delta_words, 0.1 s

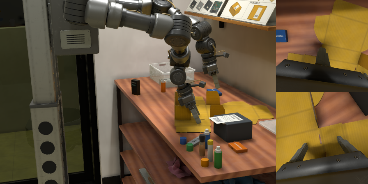R 245 609 1782, 41 91 -3, -8 0 -100, 99. L 372 528 2001, 28 96 -3, -8 0 -100, 0. Base. Camera 1406, -1 26 96, 100 3 0

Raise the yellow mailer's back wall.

R right 1 down 14 away 1 open 1 L right 30 down 36 near 2 tipright 5 B500500500
